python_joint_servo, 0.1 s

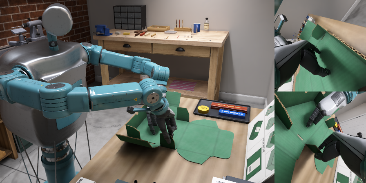R joints 108 20 -96 60 108 -58 -57, 671 -91 48, 29 -18 -94, 7 98 -16, 3, tips 15 33 124, 16 58 126, 6 44 74. L joints 87 23 -70 82 87 -64 -42, 583 17 17, 22 -1 -98, 2 100 -1, 48, tips 15 -3 124, 15 -90 126, 6 -43 74. Torso joints 201. Base. Camera 884 -814 563, -39 83 -40, 91 41 -4
right.servo_j([1.878, 0.348, -1.679, 1.053, 1.879, -1.018, -0.987])
right.gripper.move(0.003)
right.move_thumb(0.015, 0.033, 0.124)
right.move_index(0.016, 0.058, 0.126)
right.move_middle(0.006, 0.044, 0.074)
left.servo_j([1.513, 0.402, -1.227, 1.436, 1.521, -1.113, -0.738])
left.gripper.move(0.048)
left.move_thumb(0.015, -0.003, 0.124)
left.move_index(0.015, -0.090, 0.126)
left.move_middle(0.006, -0.043, 0.074)
torso.move(0.201)
base.move(0.000, 0.000, 0.000)

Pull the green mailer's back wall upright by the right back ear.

right.servo_j([1.877, 0.337, -1.676, 1.029, 1.885, -1.026, -1.000])
right.gripper.move(0.000)
right.move_thumb(0.015, 0.036, 0.124)
right.move_index(0.016, 0.053, 0.126)
left.servo_j([1.471, 0.410, -1.222, 1.408, 1.539, -1.085, -0.796])
left.move_thumb(0.018, -0.003, 0.125)
left.move_middle(0.006, -0.043, 0.075)
torso.move(0.200)
